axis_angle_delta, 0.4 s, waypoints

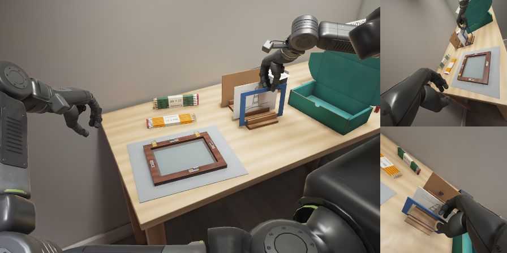R 560 -246 145, -8 1 -100, 98 -16 -8, 17, tips 15 31 125, 24 63 125, 6 63 125, -10 40 66, -21 39 59. L 551 343 209, 10 -15 -98, -54 82 -18, 17, tips 15 -31 124, 23 -63 125, 6 -62 125, -10 -40 66, -22 -39 60. Base. Camera -43 396 608, 70 -39 -60, -50 -87 -2

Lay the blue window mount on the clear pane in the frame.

right position: 0.0 0.0 -0.7; rotation: 0.30 -0.78 -0.55 0.1; gripper: 1.1; thumb: 0.0 0.7 -0.1; index: 0.0 -0.4 0.0; middle: 0.0 -0.5 0.0; ring: 0.0 0.0 0.0; little: 0.0 0.0 -0.1
left gripper: 1.7; thumb: 0.0 0.0 0.0; index: 0.0 0.0 0.0; middle: 0.0 0.1 0.0; ring: 0.0 0.0 0.0; little: 0.1 0.0 0.0
base: 0.0 0.0 0.0
